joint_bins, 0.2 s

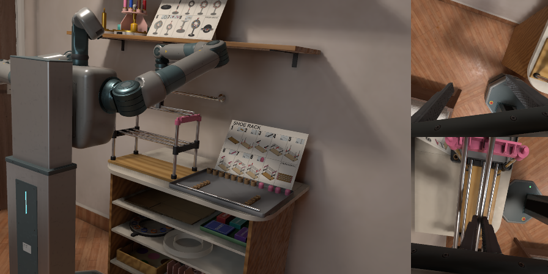R joints 117 22 -98 107 -65 86 -5, 515 -43 331, -1 -1 -100, -100 5 1, 12. L joints 94 84 -77 123 -80 104 -118, 419 482 260, 0 0 -100, 39 -92 0, 128. Torso joints 665. Base. Camera -956 -1132 602, 85 47 -22, 50 -86 8

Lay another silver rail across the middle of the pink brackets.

127 123 128 123 128 128 128 0 128 128 128 128 128 128 128 255 128 128 128 128
